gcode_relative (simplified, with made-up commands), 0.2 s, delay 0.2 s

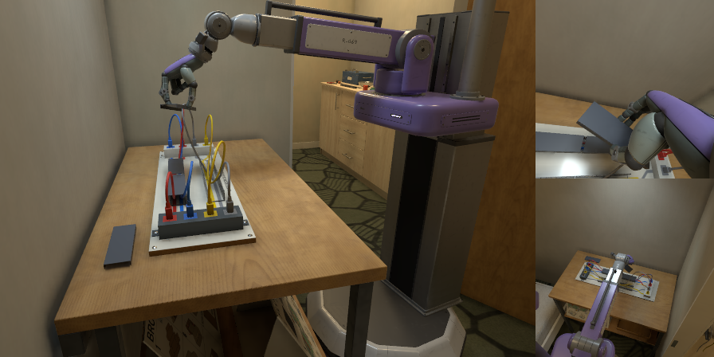R 719 -103 205, 10 21 -97, 84 -55 -3, 38, tips 14 16 122, 24 69 123, 7 70 123, -8 29 64, -17 31 57. Base. Camera 897 877 349, -39 -85 -35, -91 41 0

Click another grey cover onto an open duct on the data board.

G91 G1 X-11.8 Y36.0 Z-27.4 A0.8 B-1.2 C6.9 S23.7
